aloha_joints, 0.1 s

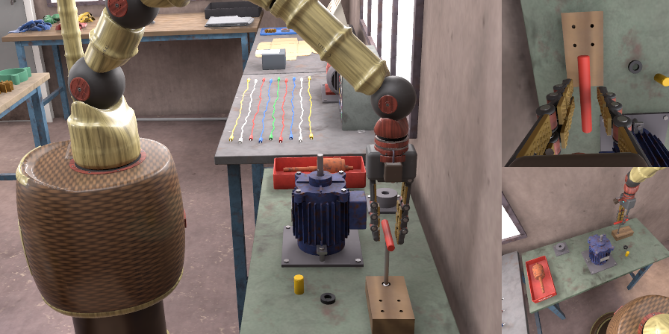R joints 35 34 26 70 1 49 69, 591 -395 167, 0 1 -100, -97 25 0, 32. Torso joints 258. Base. Camera 153 -1464 796, 14 91 -39, 98 -18 -5
[0.617, 0.600, 0.458, 1.224, 0.010, 0.859, 1.204, 0.25, 0.258, 0.000, 0.000, 0.000]

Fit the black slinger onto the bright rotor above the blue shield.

[0.618, 0.595, 0.454, 1.225, 0.010, 0.869, 1.178, 0.25, 0.258, 0.000, 0.000, 0.000]
